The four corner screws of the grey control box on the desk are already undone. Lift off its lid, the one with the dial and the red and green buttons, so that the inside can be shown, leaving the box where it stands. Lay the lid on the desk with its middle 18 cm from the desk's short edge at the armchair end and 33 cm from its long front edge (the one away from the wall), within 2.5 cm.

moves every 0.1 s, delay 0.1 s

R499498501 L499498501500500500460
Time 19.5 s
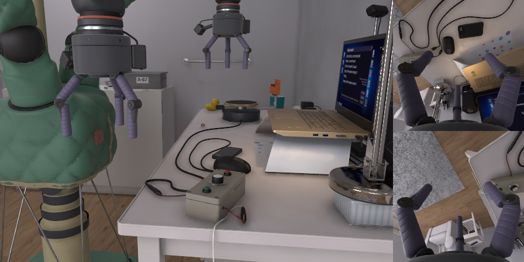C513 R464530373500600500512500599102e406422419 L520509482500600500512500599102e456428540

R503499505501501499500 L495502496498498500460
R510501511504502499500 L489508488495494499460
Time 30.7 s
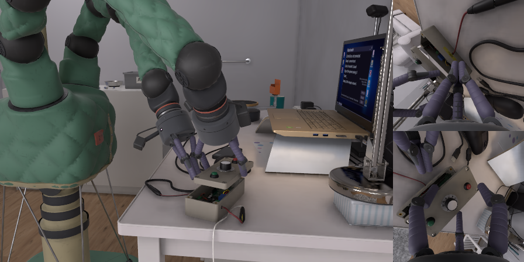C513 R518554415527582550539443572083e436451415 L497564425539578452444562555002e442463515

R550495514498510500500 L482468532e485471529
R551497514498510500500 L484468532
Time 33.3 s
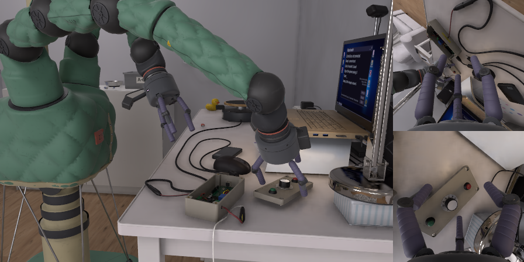C513 R551568424535585540555447564102e457476426 L488545444538579452443561555062e432443535

L499499501499500500531
hold
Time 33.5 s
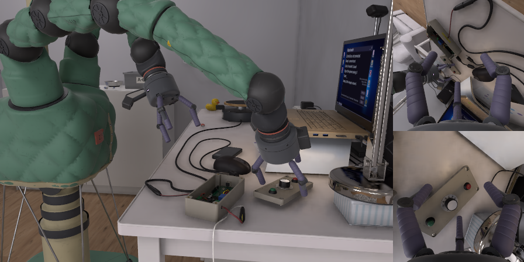C513 R551568424535585540555447564102e457476426 L488545444538579452443561555099e432443534

hold
hold
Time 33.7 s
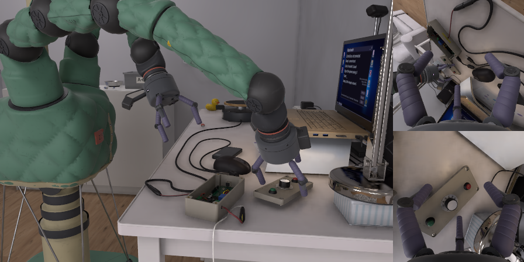C513 R551568424535585540555447564102e457476426 L488545444538579452443561555102e432443535

R499494501
R498486500 L499498502
R496475497
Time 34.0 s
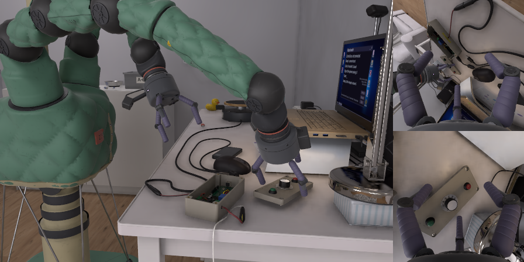C513 R551568424535585540555447564102e457476426 L488545444538579452443561555102e432443535

R493464495
R491456491
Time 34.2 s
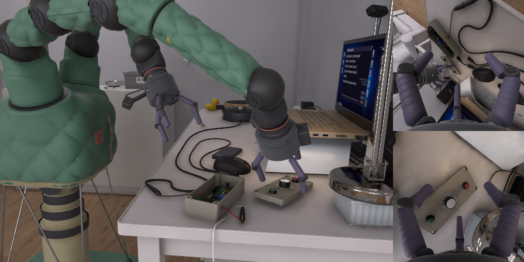C513 R551565424535585540555447564102e456473426 L488545444538579452443561555102e432443535

R489452490
R488452488
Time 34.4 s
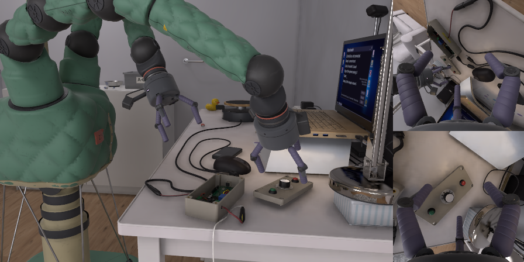C513 R550559422535585540555447564102e454468425 L488545444538579452443561555102e432443535

R487455488
R488461488
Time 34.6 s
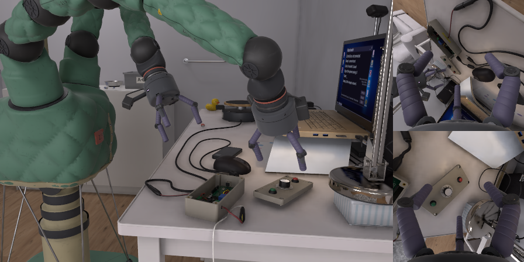C513 R548551420535585540555447564102e452462425 L488545444538579452443561555102e432443535

R490469490
R492478493
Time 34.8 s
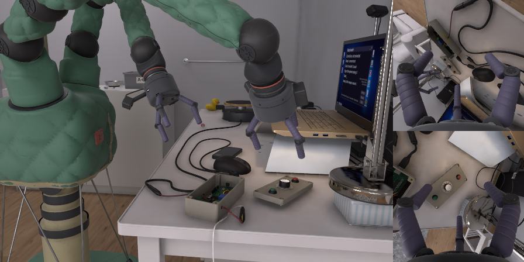C513 R546544418535585540555447564102e450458424 L488545444538579452443561555102e432443535

R495487497
hold
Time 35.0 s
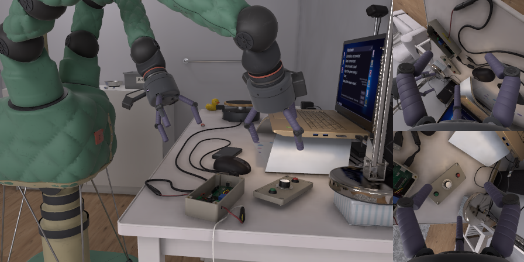C513 R545540416535585540555447564102e448455423 L488545444538579452443561555102e432443535

hold
hold
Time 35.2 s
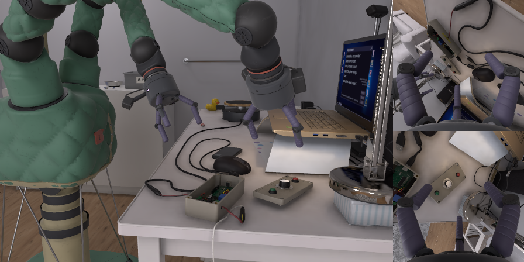C513 R544539416535585540555447564102e448455423 L488545444538579452443561555102e432443535

hold
hold
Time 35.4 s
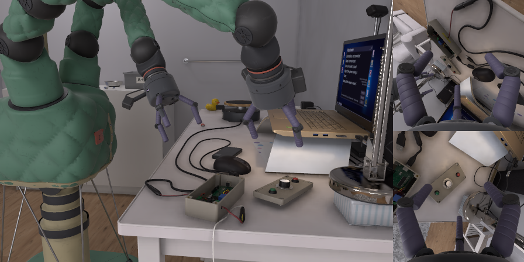C513 R544539416535585540555447564102e448455423 L488545444538579452443561555102e432443535

hold
hold
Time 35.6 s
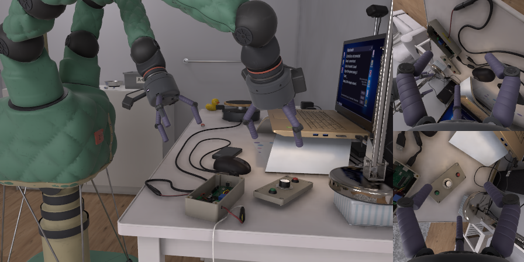C513 R544539416535585540555447564102e448455423 L488545444538579452443561555102e432443535

hold
hold
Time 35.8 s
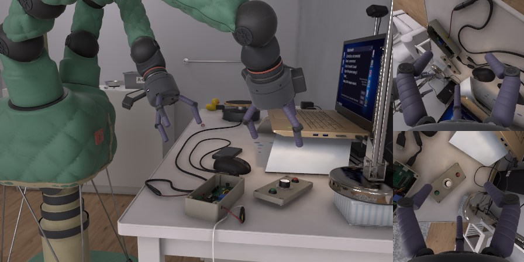C513 R544539416535585540555447564102e448455423 L488545444538579452443561555102e432443535

hold
hold
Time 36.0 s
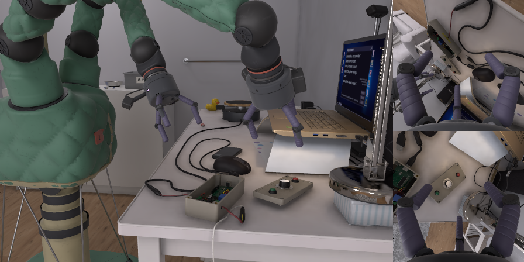C513 R544539416535585540555447564102e448455423 L488545444538579452443561555102e432443535

done
